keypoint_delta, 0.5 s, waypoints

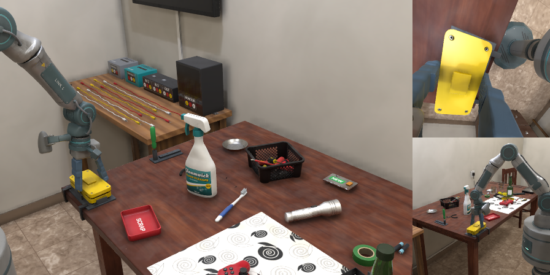R -445 730 1243, -13 99 -11, -75 -17 -64, 74. Base. Camera 780, -2 42 91, 100 5 0

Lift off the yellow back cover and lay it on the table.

R499500500491498490505502510
